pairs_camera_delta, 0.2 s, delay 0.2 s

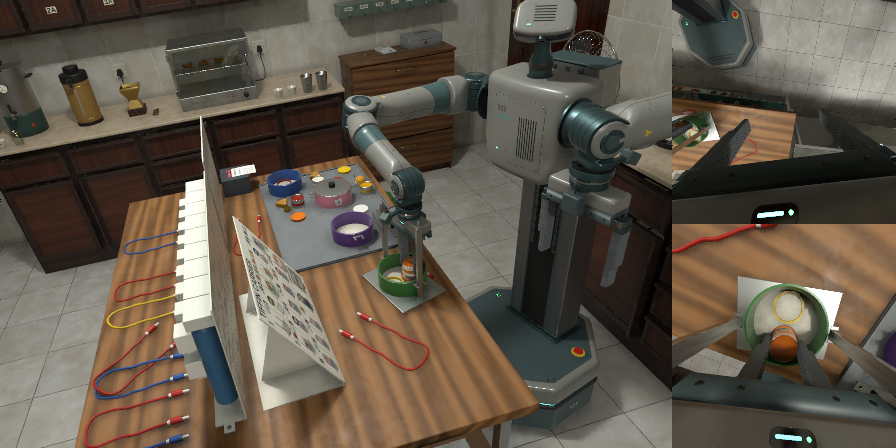R 210 114 1385, 11 84 54, -50 -42 76, 47. L 454 69 939, 11 84 54, 49 42 -76, 128. Base. Camera 915, -11 -84 -53

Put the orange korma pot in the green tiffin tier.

R: position x=+2 y=+14 z=+9 rotation rx=-0.1 ry=+0.0 rz=+0.1 grip=-10 | L: position x=+0 y=+0 z=+0 rotation rx=-0.1 ry=+0.0 rz=+0.0 | base forward=+0 left=+0 turn_left=+0.0
